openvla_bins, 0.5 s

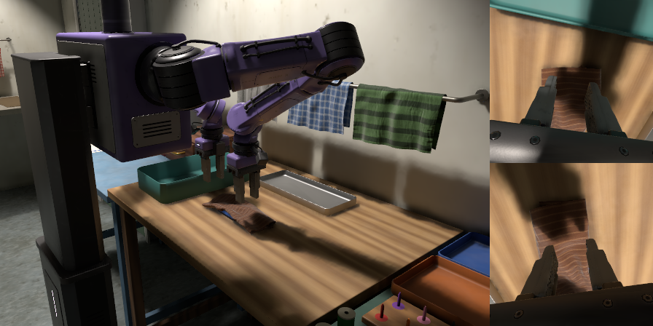R 7 88 1145, 3 94 34, -79 23 -57, 38. L -96 39 1297, 1 95 32, 79 -20 57, 38. Base. Camera 536, -1 -95 -32

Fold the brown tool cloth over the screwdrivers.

132 160 112 127 128 130 111 121 159 110 128 128 128 111 128 128 128
